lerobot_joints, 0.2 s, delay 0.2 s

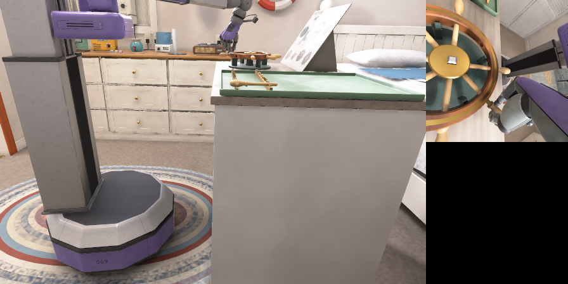R joints -17 85 166 7 -104 156, 617 209 922, 14 42 -90, -76 -53 -37, 0, tips 15 38 122, 16 62 122, 7 33 70, -8 28 65, -17 31 58. Torso joints 702. Base. Camera 340 -1189 1020, 13 91 -39, 99 -13 2
{"j1.pos": -17.5, "j2.pos": 85.1, "j3.pos": 165.8, "j4.pos": 7.3, "j5.pos": -104.0, "j6.pos": 155.7, "grip.pos": 0, "thumb_x.pos": 15.5, "thumb_y.pos": 37.5, "thumb_z.pos": 121.6, "index_x.pos": 15.7, "index_y.pos": 62.3, "index_z.pos": 122.2, "middle_x.pos": 6.7, "middle_y.pos": 32.8, "middle_z.pos": 70.1, "ring_x.pos": -7.6, "ring_y.pos": 28.5, "ring_z.pos": 65.0, "little_x.pos": -16.6, "little_y.pos": 30.8, "little_z.pos": 57.8, "t1.pos": 702.5, "forward.pos": 0.0, "left.pos": 0.0, "turn_left.pos": 0.0}

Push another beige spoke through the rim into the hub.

{"j1.pos": -16.3, "j2.pos": 85.1, "j3.pos": 170.5, "j4.pos": 6.9, "j5.pos": -104.2, "j6.pos": 154.6, "grip.pos": 0, "thumb_x.pos": 17.3, "thumb_y.pos": 51.0, "thumb_z.pos": 115.5, "index_x.pos": 17.2, "index_y.pos": 50.8, "index_z.pos": 119.4, "middle_x.pos": 6.7, "middle_y.pos": 32.4, "middle_z.pos": 70.2, "ring_x.pos": -8.0, "ring_y.pos": 28.6, "ring_z.pos": 62.9, "little_x.pos": -15.7, "little_y.pos": 31.0, "little_z.pos": 59.9, "t1.pos": 702.5, "forward.pos": 0.0, "left.pos": 0.0, "turn_left.pos": 0.0}
